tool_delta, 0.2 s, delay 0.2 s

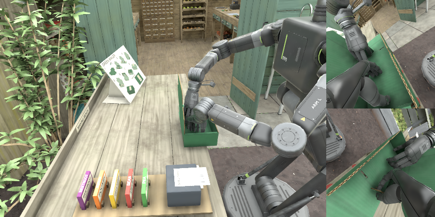R 103 634 989, -34 91 23, 4 26 -97, 38, tips 12 37 125, 21 48 117, -1 132 117, -13 115 119, -28 95 107. L 139 641 824, 0 100 -4, 15 -4 -99, 67, tips 15 -4 124, 21 -85 125, 4 -87 125, -12 -90 122, -28 -92 108. Base. Camera 1519, -3 51 86, 100 5 0

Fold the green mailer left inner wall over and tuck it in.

R501498498507502497499t500499500i500500500m500500500r500500500l501500501 L502505518494501500508t500499500i499491500m499494501r500500500l500500500 B500500500
